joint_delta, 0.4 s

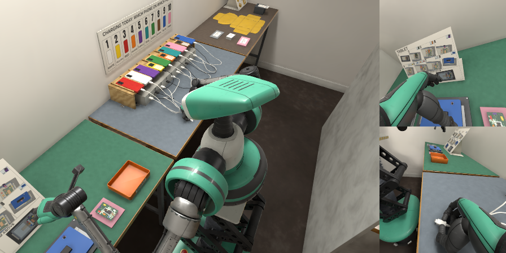R joints 84 88 -104 92 136 -68 -70, 340 -385 0, -37 20 -91, 48 88 -1, 2, tips 18 34 106, 18 58 108, 6 44 63, -10 42 57, -22 42 51. L joints 6 54 33 124 53 -96 36, 436 428 203, 7 -16 -98, -91 -42 0, 96, tips 15 12 123, 21 -106 124, 4 -106 125, -13 -107 122, -28 -104 102. Torso joints 227. Base. Camera -68 575 1014, 27 -64 -72, -89 -45 6

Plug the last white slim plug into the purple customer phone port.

R517522528516486462526498t501508496i502492495m500500500r500501499l500500500
